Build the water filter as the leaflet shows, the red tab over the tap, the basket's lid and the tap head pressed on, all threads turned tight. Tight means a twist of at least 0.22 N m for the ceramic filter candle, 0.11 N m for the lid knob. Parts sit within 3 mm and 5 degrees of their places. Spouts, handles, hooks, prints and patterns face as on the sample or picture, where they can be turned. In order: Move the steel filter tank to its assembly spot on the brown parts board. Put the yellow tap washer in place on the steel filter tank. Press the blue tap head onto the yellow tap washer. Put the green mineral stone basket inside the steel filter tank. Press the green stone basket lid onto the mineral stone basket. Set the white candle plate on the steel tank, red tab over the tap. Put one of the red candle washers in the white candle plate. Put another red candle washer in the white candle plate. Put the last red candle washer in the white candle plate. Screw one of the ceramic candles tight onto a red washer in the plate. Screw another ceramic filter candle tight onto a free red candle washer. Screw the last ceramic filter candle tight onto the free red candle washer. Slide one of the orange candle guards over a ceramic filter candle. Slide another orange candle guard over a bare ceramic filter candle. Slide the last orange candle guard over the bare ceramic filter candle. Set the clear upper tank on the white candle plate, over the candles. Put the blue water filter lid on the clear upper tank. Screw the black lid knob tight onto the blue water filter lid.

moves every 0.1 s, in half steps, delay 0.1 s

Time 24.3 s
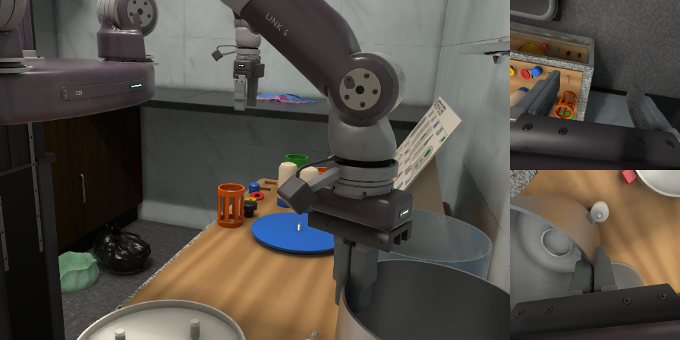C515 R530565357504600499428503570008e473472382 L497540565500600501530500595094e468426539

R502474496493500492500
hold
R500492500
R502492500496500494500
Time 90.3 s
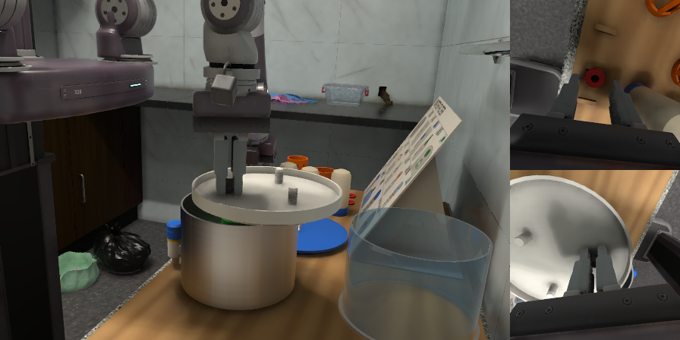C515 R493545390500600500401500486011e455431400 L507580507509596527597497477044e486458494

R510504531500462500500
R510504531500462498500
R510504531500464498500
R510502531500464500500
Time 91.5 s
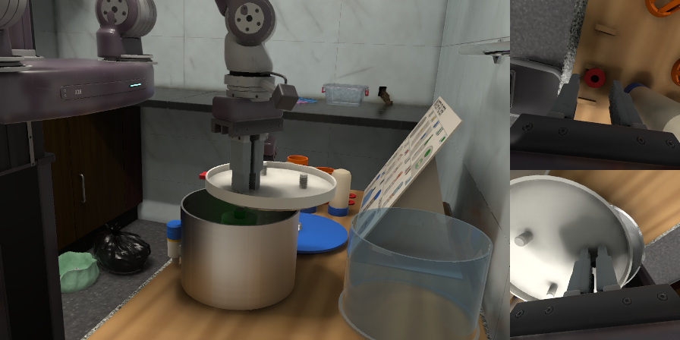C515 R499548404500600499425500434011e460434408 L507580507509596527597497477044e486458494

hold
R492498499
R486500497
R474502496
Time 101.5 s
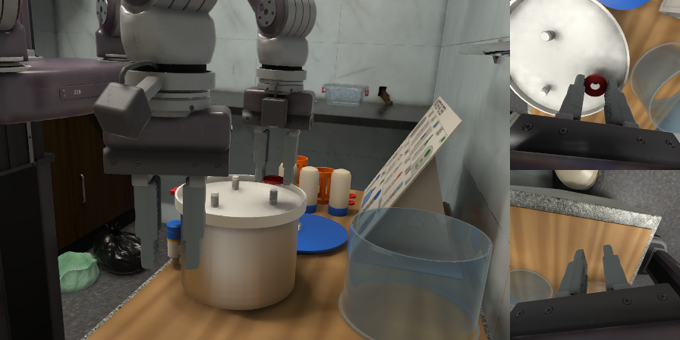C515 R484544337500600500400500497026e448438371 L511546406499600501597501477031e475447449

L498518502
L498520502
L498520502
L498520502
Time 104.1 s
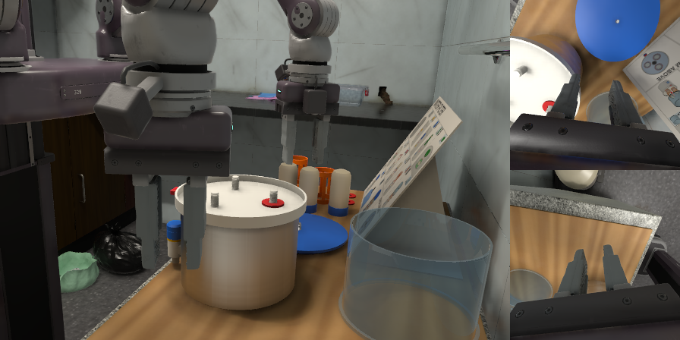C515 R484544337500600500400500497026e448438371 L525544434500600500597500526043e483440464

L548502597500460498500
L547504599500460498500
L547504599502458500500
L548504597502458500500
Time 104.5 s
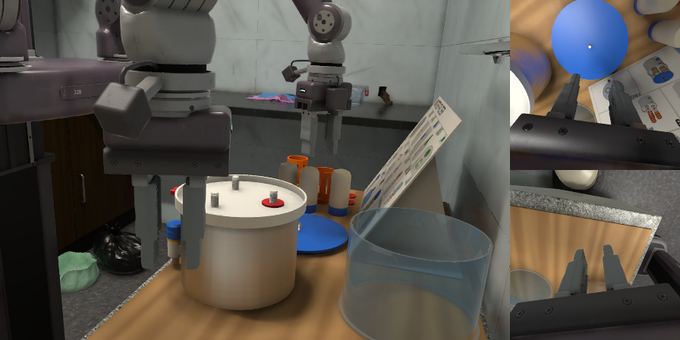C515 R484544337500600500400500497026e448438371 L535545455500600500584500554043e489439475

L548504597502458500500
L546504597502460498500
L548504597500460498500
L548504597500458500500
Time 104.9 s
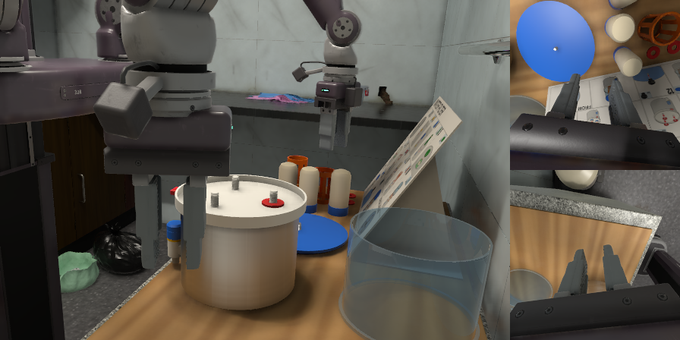C515 R484544337500600500400500497026e448438371 L546546475500600500564500577043e495442486

L548504597502458500500
L546508597502458498500
L546516593502456498500
L539540580500452498500
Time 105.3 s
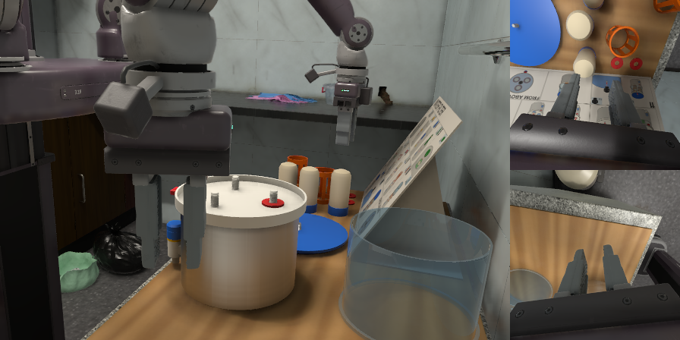C515 R484544337500600500400500497026e448438371 L556548496500600500537500593043e501447498

L530568562500450498500
L516590535502452498500
L507600514502456498500
L500598500502460498500
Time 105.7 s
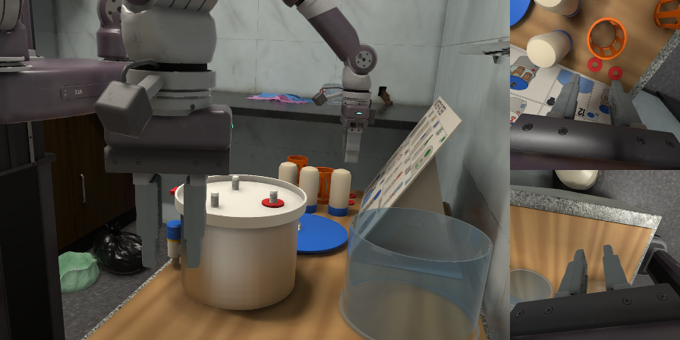C515 R484544337500600500400500497026e448438371 L562564507500600500502500600043e507460506

L498586498500466498500
L498562498500476498500
L498538500500486498500
L498518498
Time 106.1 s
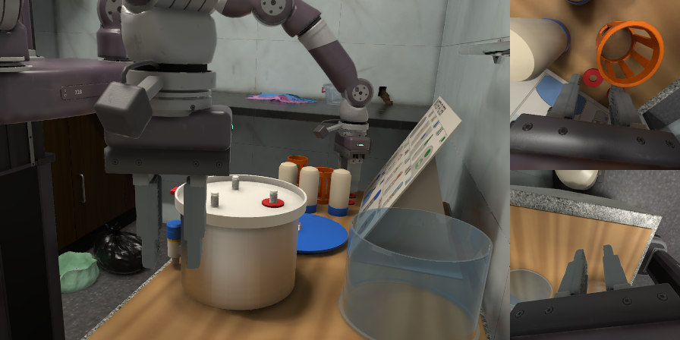C515 R484544337500600500400500497026e448438371 L562580507500600500479500598043e509475506

L498504498500498500500
hold
L498498500
hold
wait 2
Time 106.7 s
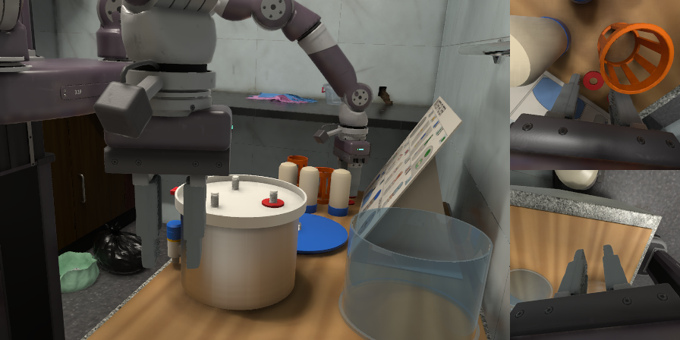C515 R484544337500600500400500497026e448438371 L562581507500600500478500597043e509477506

L498498498
hold
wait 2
L498504500
L498512500
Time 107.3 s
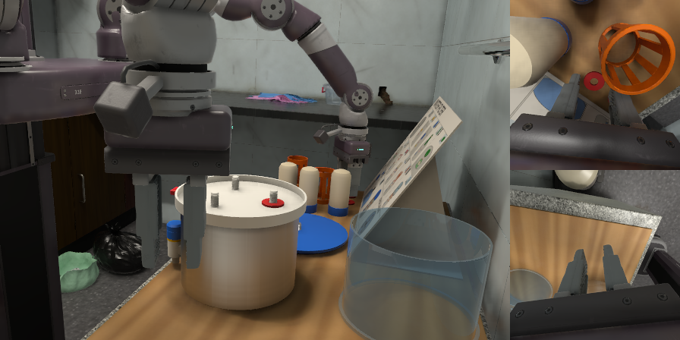C515 R484544337500600500400500497026e448438371 L562581506500600500478500597043e509477506

L498522500500502498500
L498528500
L498524500
L498516502
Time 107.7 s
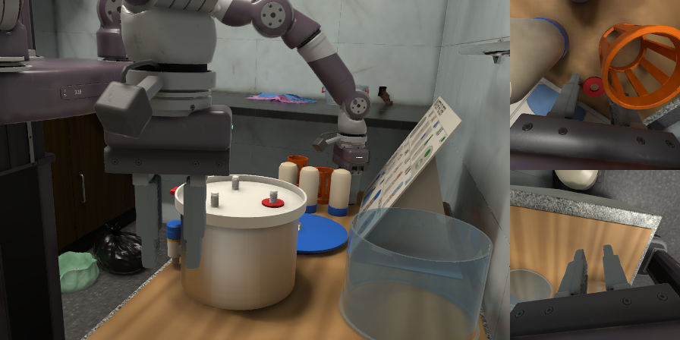C515 R484544337500600500400500497026e448438371 L562586506501600500479500598043e510481506

L498506502
hold
hold
L496500500500500500481
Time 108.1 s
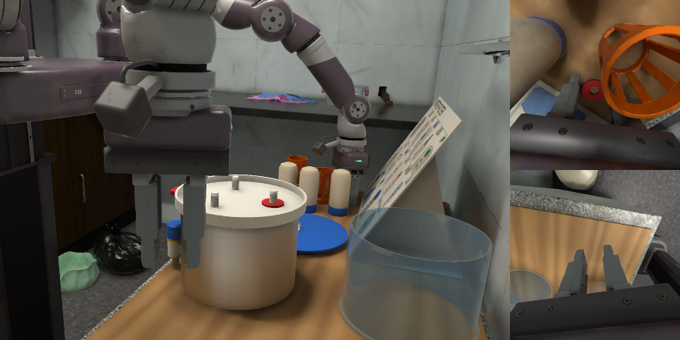C515 R484544337500600500400500497026e448438371 L562588506501600500479500598043e510484506

hold
hold
hold
hold
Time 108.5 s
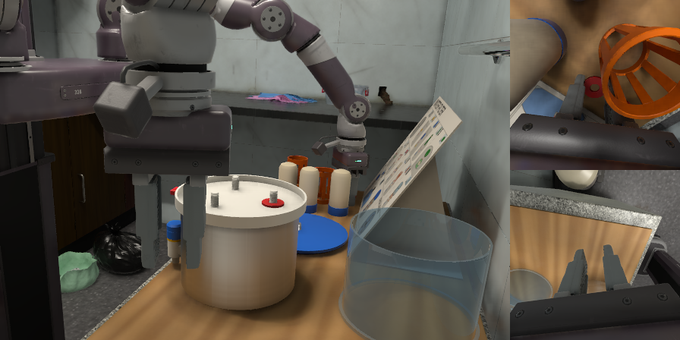C515 R484544337500600500400500497026e448438371 L561588506501600500479500598031e510483506

hold
L498500500500500500518
hold
hold
hold
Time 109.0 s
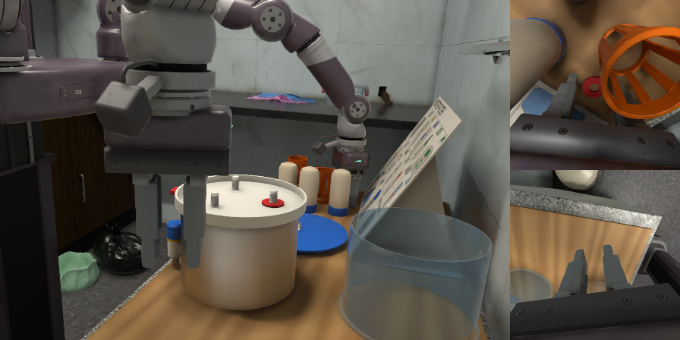C515 R484544337500600500400500497026e448438371 L561588506501600500479500598049e510484506

L498492500
L498480500
L500468500
L500464500
L498472500
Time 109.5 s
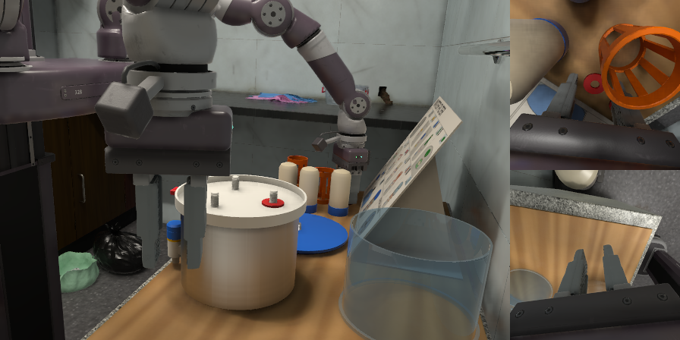C515 R485544337500600500400500497026e448438371 L561586506501600500479500598049e510480506

L498484502
hold
hold
L498500500
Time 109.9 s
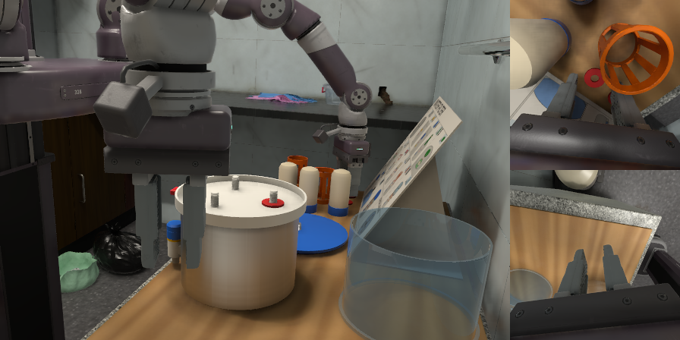C515 R484544337500600500400500497026e448438371 L562581506501600500479500598049e509477506

L498502500500502500497
L498508500500506500500
L500516500500510500497
L500526500500514500500
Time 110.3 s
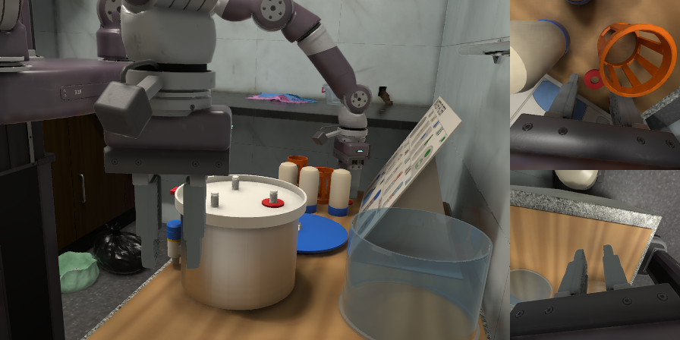C515 R484544337500600500400500497026e448438371 L562583506501600500482500598043e509478506

L500528502500512500500
L500522502500506500500
L498512500
hold
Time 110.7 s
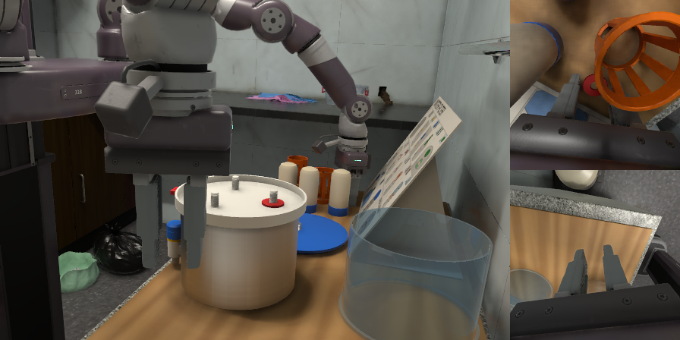C515 R484544337500600500400500497026e448438371 L562588506500600500488500599043e510484506

hold
hold
L496500500500500500482
hold
hold
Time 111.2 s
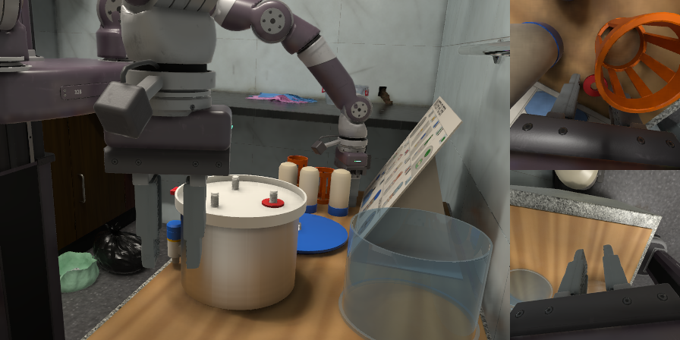C515 R484544337500600500400500497026e448438371 L562588506501600500488500599034e510484506

hold
hold
L498500500500500500492
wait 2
L498488502
L498472502
L498444500
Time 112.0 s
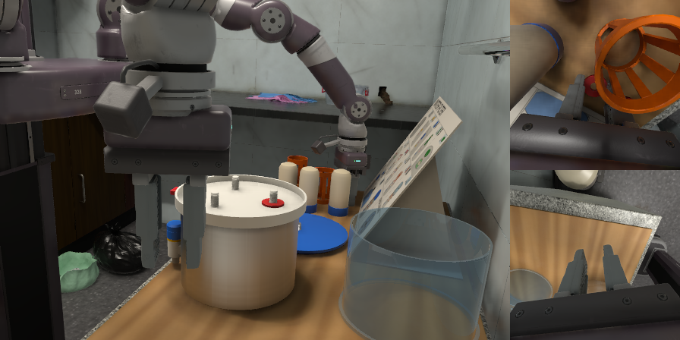C515 R484544337500600500400500497026e448438371 L562587506501600500488500599031e510484506

L496420500
L498402498
L494396494
L483400479
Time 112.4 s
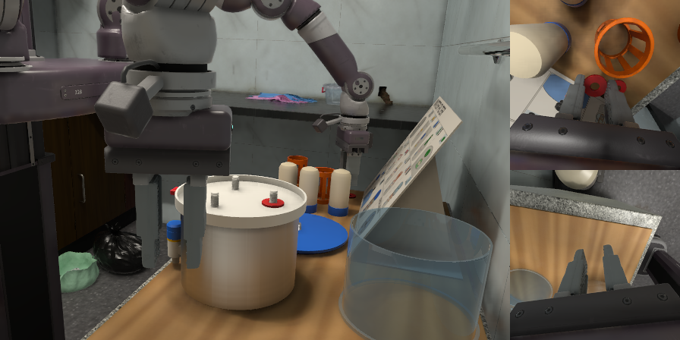C515 R484544337500600500400500497026e448438371 L562575506501600500488500599031e508470506

L469410460
L454434439
L443458422
L438474414
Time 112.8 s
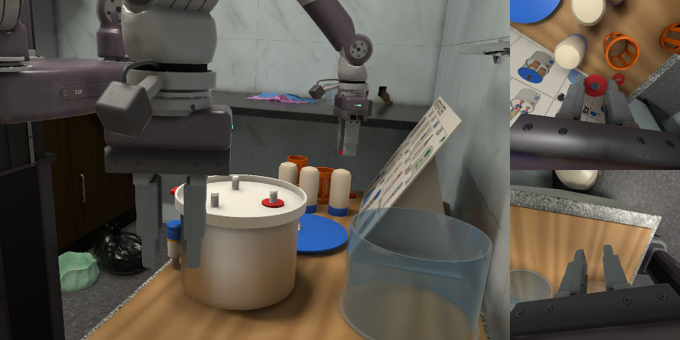C515 R484544337500600500400500497026e448438371 L556554498501600500488500599031e503452501

L436480412
R498498502 L436480412
L436478414
L436480414
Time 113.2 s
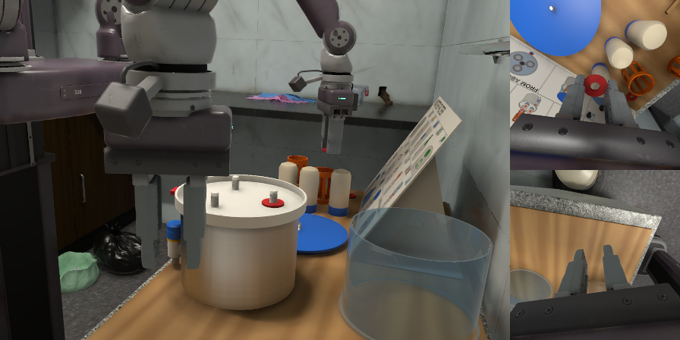C515 R484544337500600500400500497026e448438371 L543550479501600501488500599031e495442490

L436480412
L436480412
L436480414
L438480414
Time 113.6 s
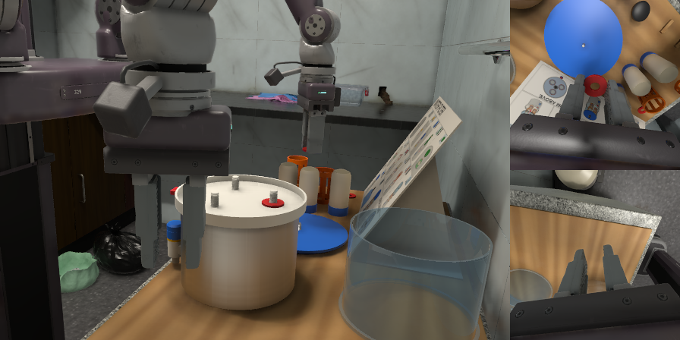C515 R484544337500600500400500497026e448438371 L532546463501600501488500599031e487436479

L438480414
L436480414
L436482412
L438480412
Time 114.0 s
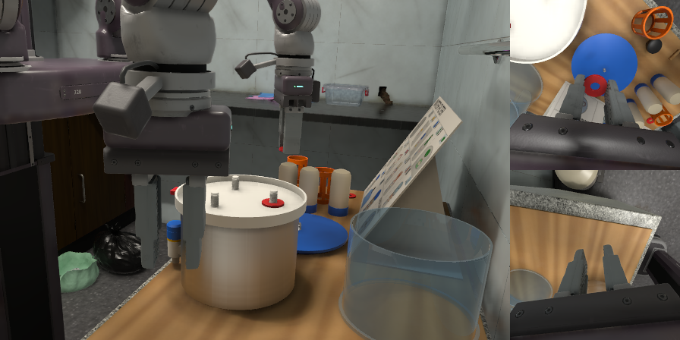C515 R484544337500600500400500497026e448438371 L517542442501600501488500599031e479433469

L438480414
L436480414
L436480414
L438482412
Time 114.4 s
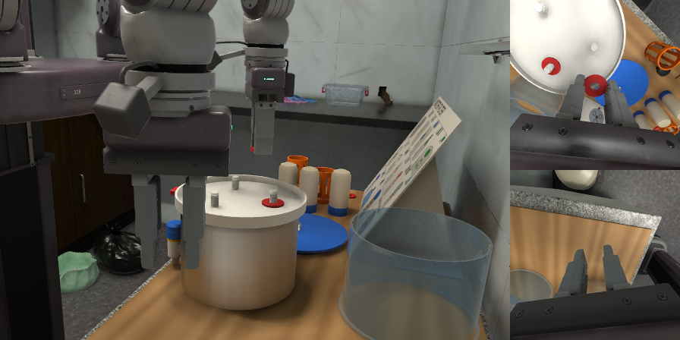C515 R484544337500600500400500497026e448438371 L504538423501600500488500599031e470433460

L438486416
L445502425
L458520443
L476528469
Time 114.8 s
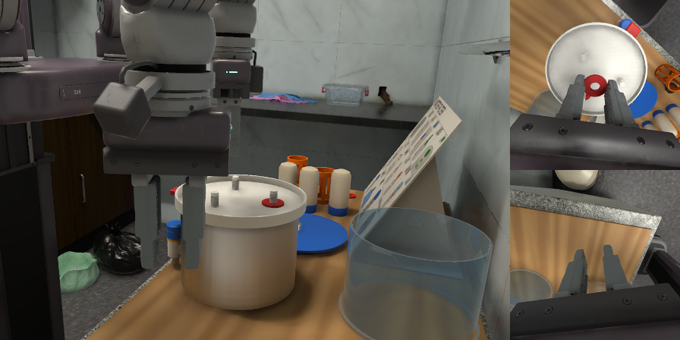C515 R484544337500600500400500497026e448438371 L492536405501600500488500599031e463435451

L491526491
L498516500
hold
hold
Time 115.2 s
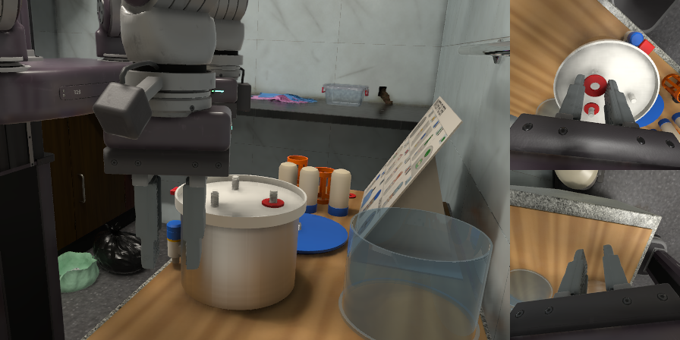C515 R484544337500600500400500497026e448438372 L489541401500600500488500599031e462440448

hold
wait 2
L500498504
hold
L498498504
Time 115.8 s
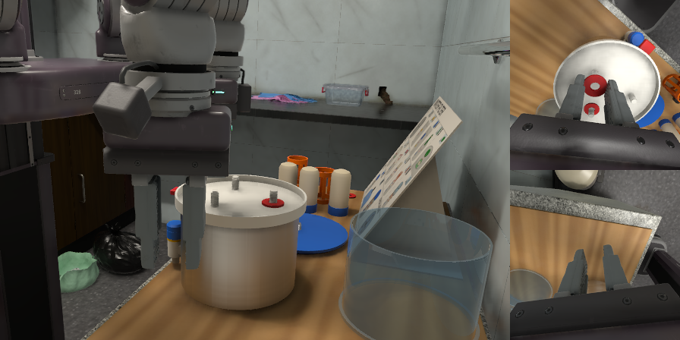C515 R484544337500600500400500497026e448438371 L489542401500600500488500599031e462440448

hold
hold
L498508502
L500518502
L500524502
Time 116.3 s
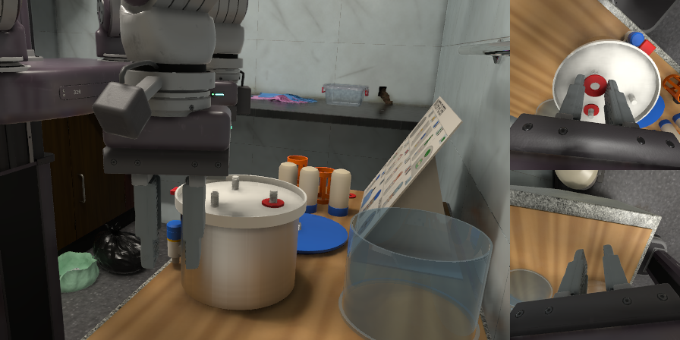C515 R484544337500600500400500497026e448438371 L489543401500600500488500599031e463440447

L500526502502500500500
L498524502
L498518502
L498518502
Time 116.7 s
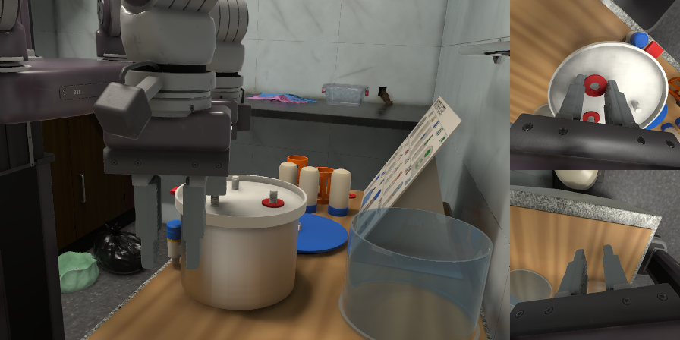C515 R484544337500600500400500497026e448438371 L489548401500600501488499599031e464444445

L498520502
L498520502
L500520504
hold
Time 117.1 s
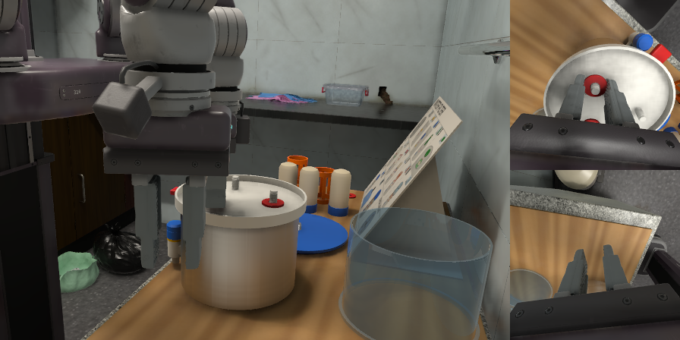C515 R484544337500600500400500497026e448438371 L489553401500600501488499599031e464447444

L498502502
hold
hold
L500498502498500500512
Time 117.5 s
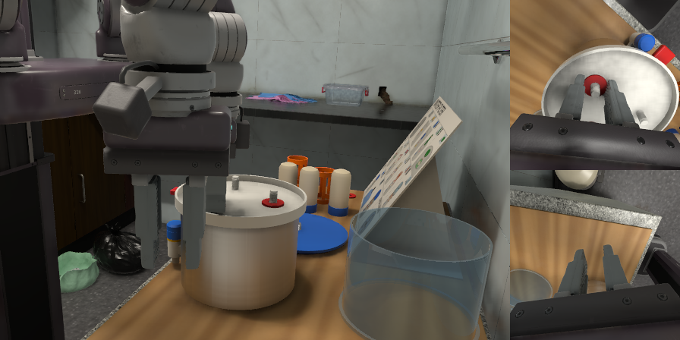C515 R484544337500600500400500497026e448438371 L489554401500600501488499599031e464448444

hold
L498498504500500500500
hold
hold
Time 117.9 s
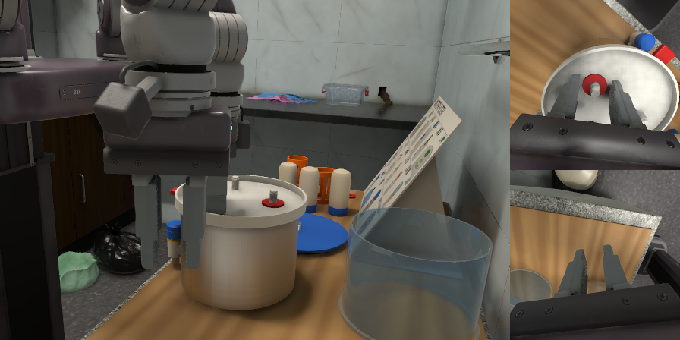C515 R484544337500600500400500497026e448438371 L489554401500600501488500599043e465448444

hold
L500486502
L500470502
L503448510500502500500
L510438523500504500500
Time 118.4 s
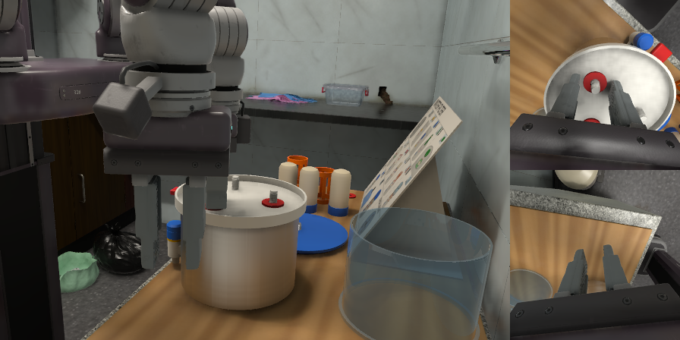C515 R484544337500600500400500497026e448438371 L489552401500600500488500599043e464446445

L531448550500506498500
L549470577500508498500
L556492591500506500500
L558504594500504500500
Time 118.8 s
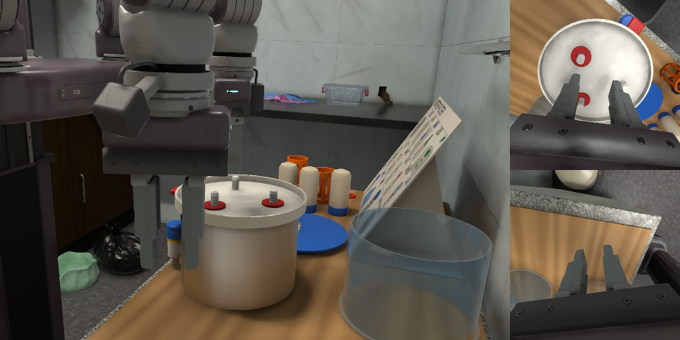C515 R484544337501600500400500497026e448438371 L495541410501600500492500600043e466437453

L558512594502504498500
L558516592502506498500
L558518592500506498500
L558518594500506498500
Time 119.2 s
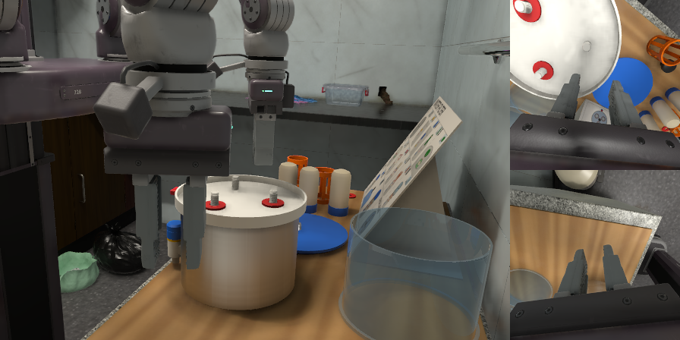C515 R484544337500600500400500497026e448438371 L508544430501600500496500600043e474435463

L560516594502506498500
L558518594502506498500
L558518594500506498500
L558518594500506498500
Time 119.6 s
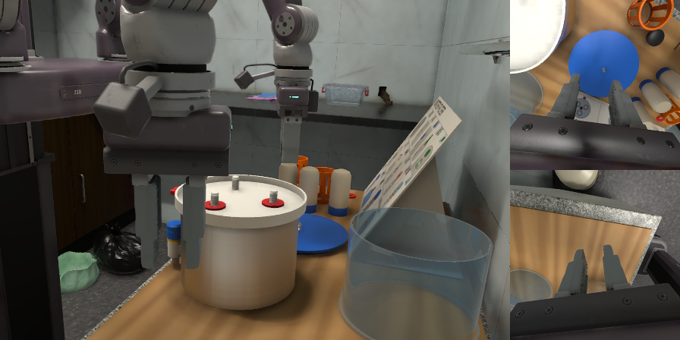C515 R484544337500600500400500497026e448438371 L521548449502600500500500600043e482436473

L558518594502504498500
L560518592502504498500
L560518592502506498500
L560518592502506498500
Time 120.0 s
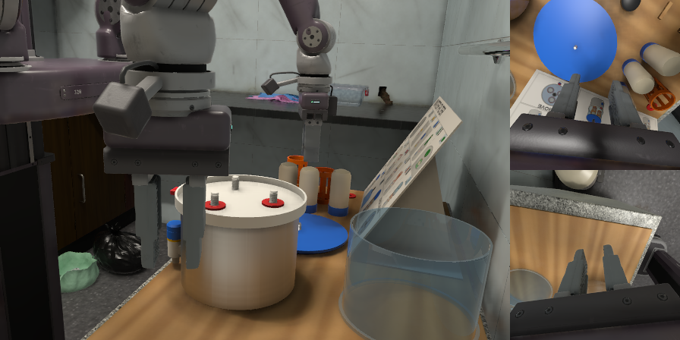C515 R484544337501600500400500497026e448438371 L534552469502600499504500600043e491440484

L558518594500506498500
L558518594500506498500
L558518592502504496500
L560520592502504496500
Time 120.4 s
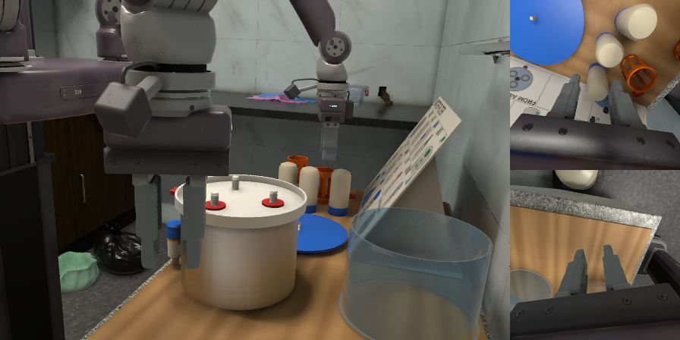C515 R484544337500600500400500497026e448438371 L546555489503600499509501600043e498446496

L560524590500506498500
L556532589500506498500
L551546583502506498500
L547560575502506496500
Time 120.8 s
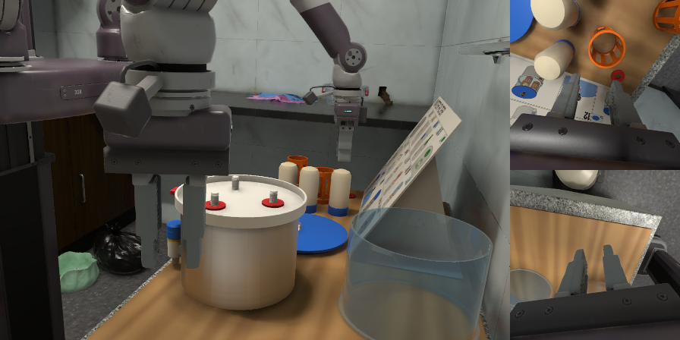C515 R484544337500600500400500497026e448438371 L559561508504600499513501599043e505457507

L533574552502506496500
L518578529502506496500
L507562512
L500538504500504498500
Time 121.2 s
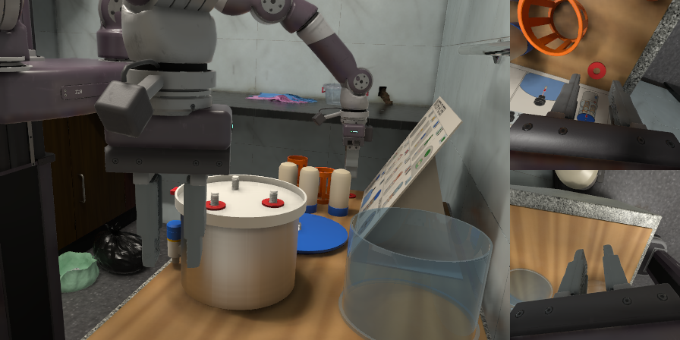C515 R484544338500600500400500497026e448438371 L566576519505600499517500599043e509476513

L498518500500502498500
L498506500
hold
hold
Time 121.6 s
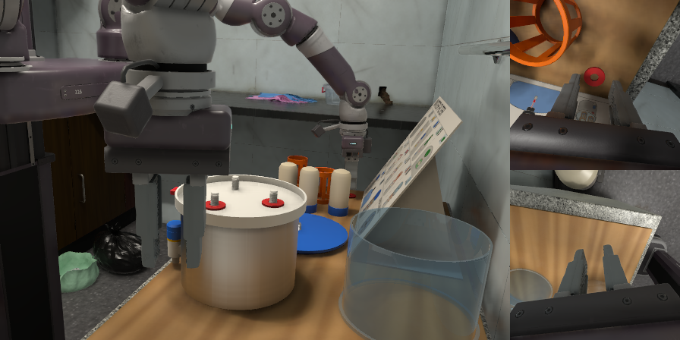C515 R484544337500600500400500497026e448438371 L567581520506600499518500598043e509481514

hold
hold
L498498498
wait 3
L498504500500500502500
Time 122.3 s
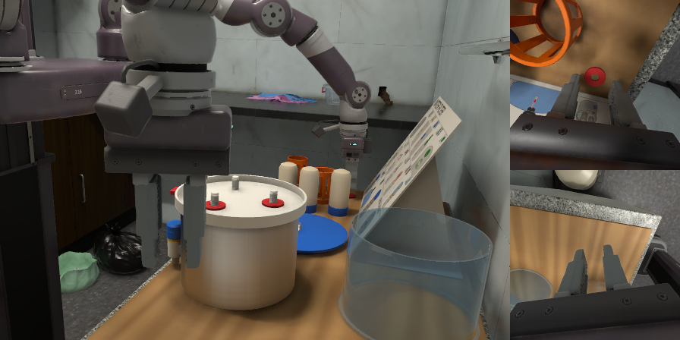C515 R484544337500600500400500497026e448438371 L567581519506600499518500598043e509481514

L498512500502500504500
L498522500502502506500
L498528500501502508500
L498524498
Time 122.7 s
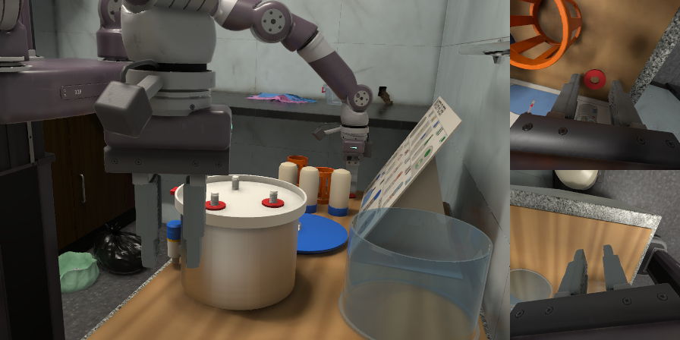C515 R484544337500600500400500497026e448438371 L567583519504600500518499598043e509486513

L498516500
L498506500
hold
hold
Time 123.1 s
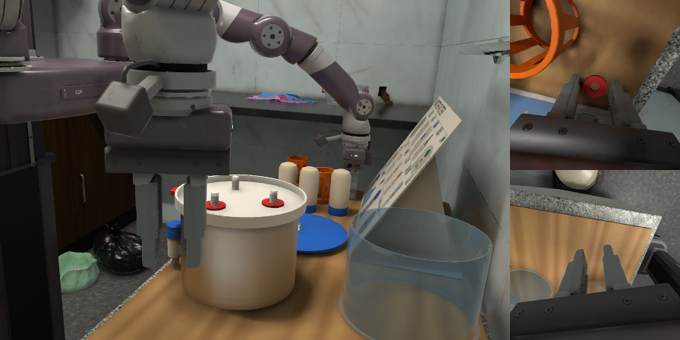C515 R484544337500600500400500497026e448438371 L567588519500600500519500598043e509492513

L498498500500500500481
hold
hold
hold
